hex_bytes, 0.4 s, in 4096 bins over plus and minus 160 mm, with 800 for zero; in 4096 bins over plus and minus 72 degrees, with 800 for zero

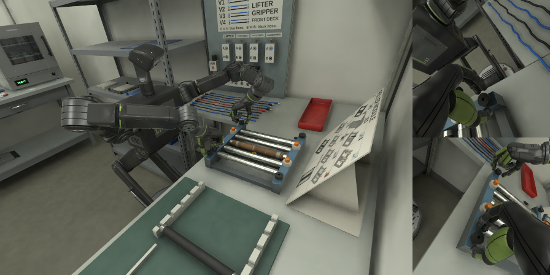R -39 479 671, -1 100 0, 61 0 79, 33, tips 15 23 124, 23 71 126, 6 71 125, -10 40 66, -21 39 59. L 119 478 895, 0 100 0, 85 0 -53, 33, tips 15 -23 124, 24 -71 125, 6 -71 125, -10 -40 66, -21 -39 59. Base. Camera 552, -6 52 85, 99 11 0

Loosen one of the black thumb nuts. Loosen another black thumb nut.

800800800800804806BF27FE83F8008017C28018007C18008008008008008008007FF7FC7FE800800800BC67F77C4801800835803800843802800800800800800800800800800
